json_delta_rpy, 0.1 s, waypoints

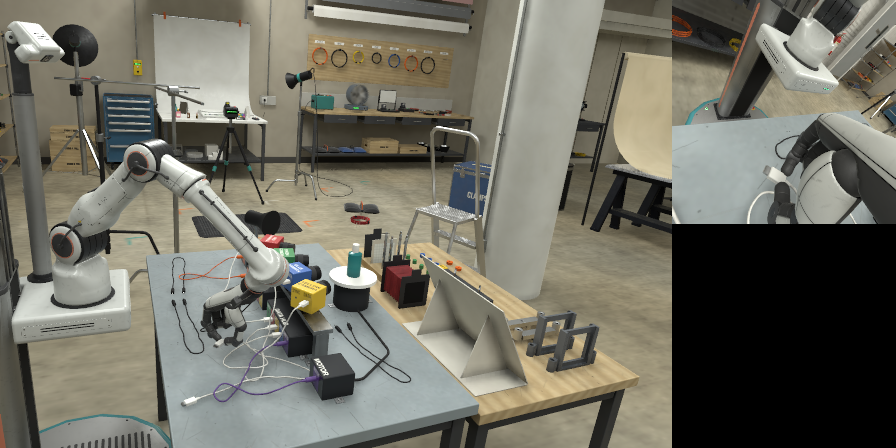R 419 -277 63, 1 0 -100, -63 78 -1, 3, tips 24 48 154, 26 81 156, 9 64 89, -14 61 79, -31 59 72. Base. Camera 190 -1509 836, 38 87 -31, 92 -38 8

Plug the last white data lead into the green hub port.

{"arm": {"position": {"x": 2.2, "y": 15.2, "z": 6.7}, "rotation": {"roll": 0.4, "pitch": 0.6, "yaw": 12.6}, "grip": 0.00, "thumb": {"thumb_x": 0.9, "thumb_y": 7.7, "thumb_z": -2.9}, "index": {"index_x": 0.9, "index_y": -6.7, "index_z": -3.4}, "middle": {"middle_x": 0.0, "middle_y": -0.2, "middle_z": -0.3}, "ring": {"ring_x": -0.2, "ring_y": 0.4, "ring_z": -0.6}, "little": {"little_x": 0.8, "little_y": -0.6, "little_z": 0.9}}, "base": {"forward": -0.1, "left": 0.4, "turn_left": 0.0}}
